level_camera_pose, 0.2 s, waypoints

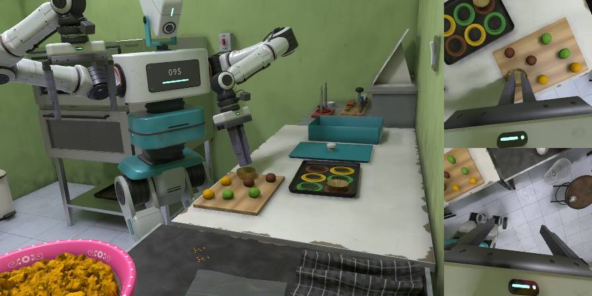R -352 145 931, 0 100 0, -83 0 -56, 128. L 49 370 1120, 21 96 -20, -66 -1 -75, 16. Base. Camera 438, -2 28 96, 100 7 0
R412536483500600500417500444128 L512592530521596480434499425016 B500500500

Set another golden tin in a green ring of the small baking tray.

L512599530521596480434499425016
